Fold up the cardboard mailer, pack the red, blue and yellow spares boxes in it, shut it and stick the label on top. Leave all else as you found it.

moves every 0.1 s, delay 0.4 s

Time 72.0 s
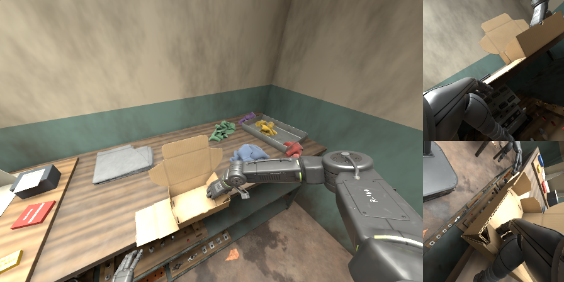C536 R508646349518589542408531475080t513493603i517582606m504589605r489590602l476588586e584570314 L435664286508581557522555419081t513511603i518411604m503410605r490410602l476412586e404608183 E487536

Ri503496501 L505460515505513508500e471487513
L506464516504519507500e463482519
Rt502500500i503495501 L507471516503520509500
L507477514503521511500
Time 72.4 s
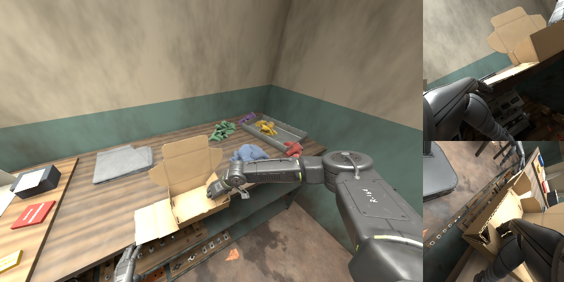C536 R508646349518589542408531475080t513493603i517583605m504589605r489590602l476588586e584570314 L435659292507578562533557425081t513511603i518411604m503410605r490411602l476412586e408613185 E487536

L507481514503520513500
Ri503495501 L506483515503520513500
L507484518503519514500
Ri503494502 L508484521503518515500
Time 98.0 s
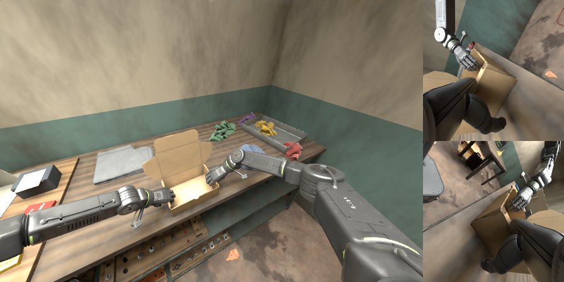C536 R501648368481593531413499451034t513515605i518562605m504562605r490563602l477565591e574583316 L446648339486593534409502458033t513484604i517439605m504438605r490436602l477435592e385576268 E487536

Ri499484496m500490497 Li500516496m499501500
Rm500491497r501498500 Lm499500500
Ri500485496 Li500514496
Ri500486496m501492497r501499500 Li500513496m500499500
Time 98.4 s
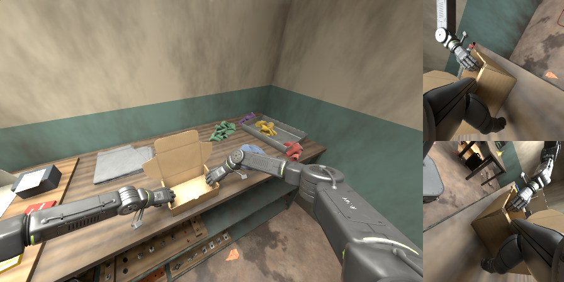C536 R501649368481593531413498451033t513515605i518561605m504561605r489562602l477565591e574584316 L447648339487593534409502458032t513484604i517440605m504439605r490436602l477435592e385576268 E487536

Lm500498500
Ri500487497m501493498 Li500512496
Rr500500499 Li500511497
Ri500488497m500494498
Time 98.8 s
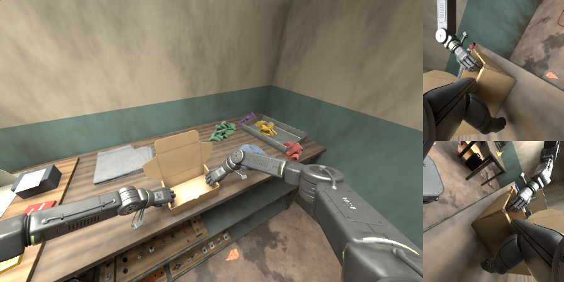C536 R501649367481593530413498450033t513515605i517561605m503561605r490562602l477565591e574584316 L447649339487593534409503458032t513484604i518441605m503439605r490436602l477435592e385576268 E487536

Li500510497
Ri500488497m500494498r499500500
R504514506t500496500i500493498m500499498r499505500l500504500 L494515501502500505500t500506501i501504499m500494501r500495500l500494500
R499509509504498499500t500490500i500500499m500505499r499512500l500510500 L493510504502499505500t500511500i501496500m500489500r500489500l500491500
R496500511t500485500i499508501m500512500r500515500l500511499 L493502506502497504500t500516500i501489501m500484500r500486500l500488498
R495489512504497500500t500482500i499517502m500521501r500515500l500512497 L493491507502496504500t500517500i501479501m500483500r500483500l500488496
R496474510503497499500t500483499i499523500m500522501r500516500l500511496e501482506 L494477507502496504500t500516499i500476499m500484500r500484499l500488495
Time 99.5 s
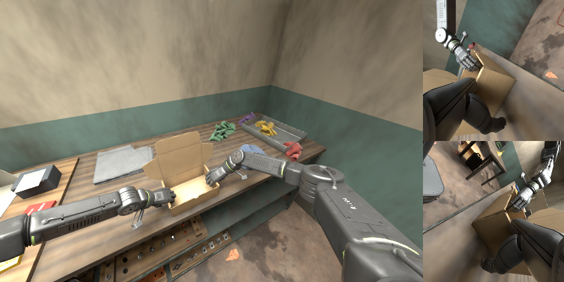C536 R501649367481593531413498451033t513515605i518561605m503562605r490563602l477565591e574584316 L447649339487593534409502458033t513484604i518440605m503437605r490436602l477435592e385576268 E487536

R498458504504497498500t500489498i500520497m500515500 L496460503501495504500i500481497
R500447498504497497500m500507500r500507500l500506497 L500448497500495505500i499490497l499494497
R502444496504498496500i500504499 L501444494499495505500i499498499r500498500l499497498
R502455498503498496500m500501500 L502455496498496505500e499475505
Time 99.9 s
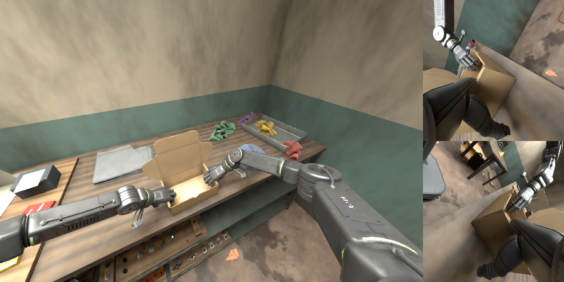C536 R500647369481593533414500449059t512501605i517571607m503574605r489578602l477578590e572583316 L445648339483593533410500456064t513500605i519427606m503421605r490421603l477423591e384576266 E487536

R501474500 L501474499t500501500i500502501
Ri500499500 L500490500
R500498500500500500500
hold
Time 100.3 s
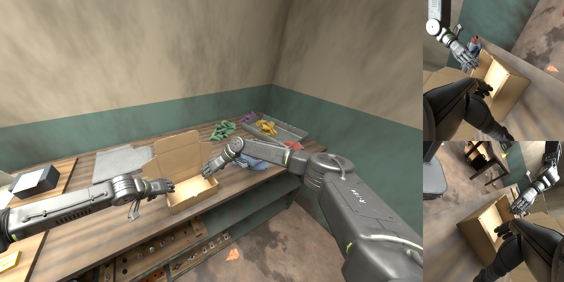C536 R500632369483592536416505446081t512490603i517590604m503589605r489590602l477587586e576573316 L444632338477592532413495451081t513510603i518409603m503411605r490410602l477413586e382570264 E487536

R500500498
hold
hold
hold
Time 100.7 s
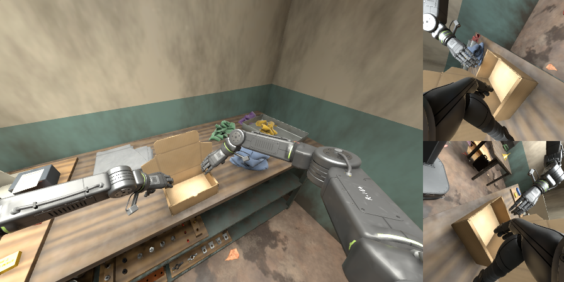C536 R500625369484592537417508445081t512490603i517589604m503589605r489590602l477588586e577570316 L444626338474592530414492449081t513511603i518411604m503411605r490410602l477415587e382565264 E487536

hold
hold
hold
hold
hold
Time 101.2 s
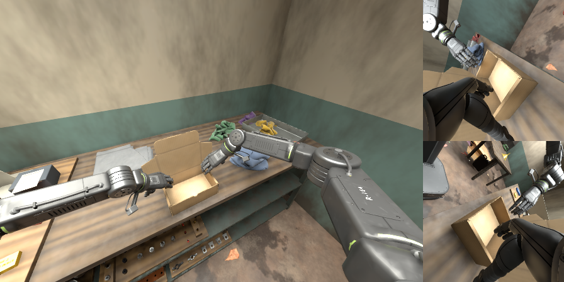C536 R500625369484592537416508446081t512490603i517589604m503589605r489590602l477588586e577570316 L444626338474592530414492449081t513511603i518411604m503411605r490410602l477415587e382565265 E487536

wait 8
E505500
E523502
E553505
E587509
E616511
E635513
E642514
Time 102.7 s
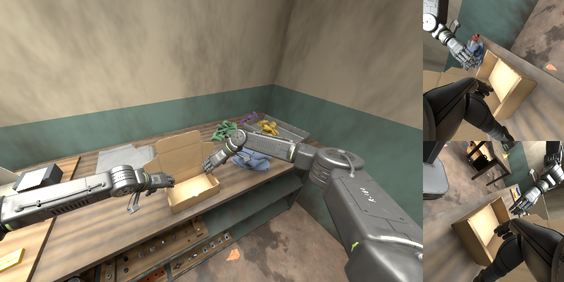C537 R504625369485592537415508448081t512490603i517589604m503589605r489590602l477588586e579570314 L447626340474592531413492451081t513511603i518411604m503411605r490410602l477415587e383565268 E489536

E634513
E614511
E583508
hold
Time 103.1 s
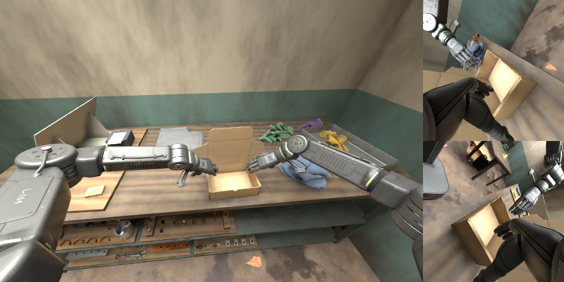C539 R562625354502592540401508489081t512490603i517589604m503589605r489590602l477588586e607569272 L498625351490592539401492493081t513511603i518411604m503411605r490410602l477415587e410565313 E514539

hold
hold
hold
hold
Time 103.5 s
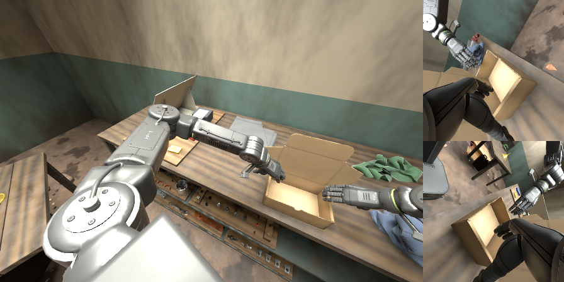C542 R615624306522592534409508540081t512490603i517589604m503589605r489590602l477588586e613568213 L558624335511592539410492543081t513511603i518411604m503411605r490410602l477415587e463564347 E544541

hold
hold
hold
R499489499
R499481499
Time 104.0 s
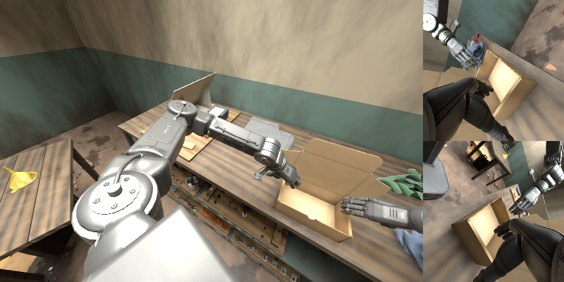C542 R620623297525592532412508546081t512490603i517589604m503589605r489590602l477588586e612568204 L566624331513592538414492550081t513511603i518411604m503411605r490410602l477415587e471563349 E548542

R499482499
hold
hold
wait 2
B499503498
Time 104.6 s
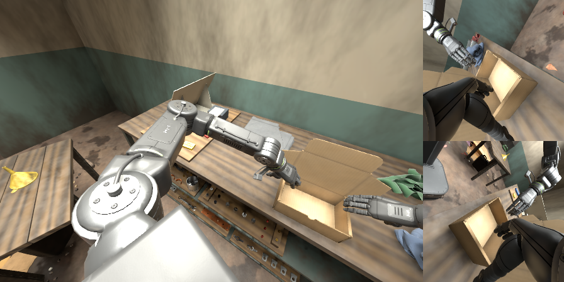C542 R620619297525591532412508546081t512490603i517589604m503589605r489590602l477588586e612566204 L566624331513592538414492550081t513511603i518411604m503411605r490410602l477415587e471563349 E548542

B495514493
B490526487
B487532484
B489527487
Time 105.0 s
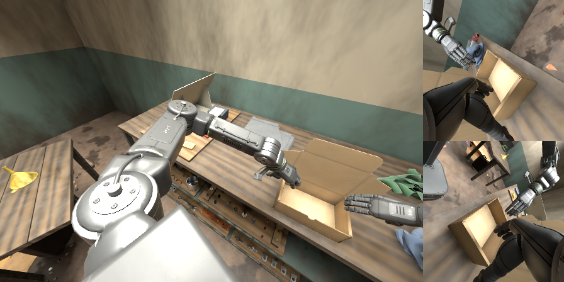C542 R620618297525592532412508546081t512490603i517589604m503589605r489590602l477588586e612566204 L566624331513592538414492550081t513511603i518411604m503411605r490410602l477415587e471563349 E548542

B494514493
hold
hold
hold
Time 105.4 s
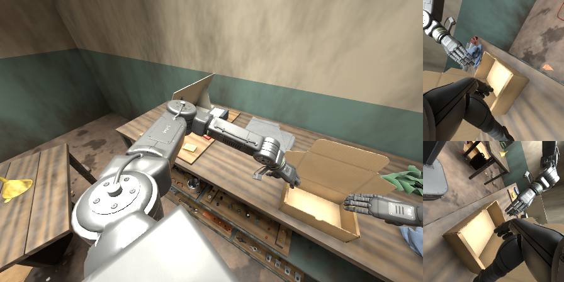C542 R620618297525591532412508546081t512490603i517589604m503589605r489590602l477588586e614566204 L565624331514592538413493550081t513511603i518411604m503411605r490410602l477415587e472563348 E548542

hold
hold
hold
hold
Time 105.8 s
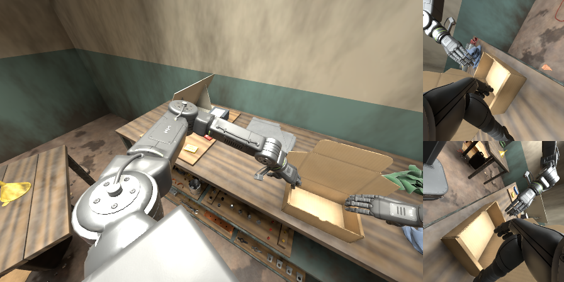C542 R620619297524592532412507546081t512490603i517589604m503590605r489590602l477588586e611566204 L566624331513592538414492550081t513511603i518411604m503411605r490410602l477415587e471564349 E548542

R501500499
hold
hold
hold
